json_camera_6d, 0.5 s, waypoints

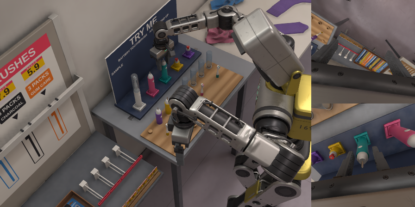R 37 -181 1941, 8 63 77, -70 58 -41, 43. L 88 122 1233, 8 63 77, -27 76 -59, 110. Base. Camera 1514, -8 -63 -77
{"right": {"position": [0.037, -0.181, 1.941], "rotation": [0.710, 0.507, -0.489, -0.700, 0.585, -0.410], "gripper": 0.043}, "left": {"position": [0.088, 0.122, 1.233], "rotation": [0.961, 0.160, -0.227, -0.267, 0.762, -0.590], "gripper": 0.110}, "base": [0.000, 0.000, 0.000]}

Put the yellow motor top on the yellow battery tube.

{"right": {"position": [0.044, -0.175, 1.935], "rotation": [0.706, 0.511, -0.490, -0.704, 0.584, -0.405], "gripper": 0.043}, "left": {"position": [0.088, 0.122, 1.233], "rotation": [0.961, 0.160, -0.227, -0.267, 0.762, -0.590], "gripper": 0.110}, "base": [0.000, 0.000, 0.000]}
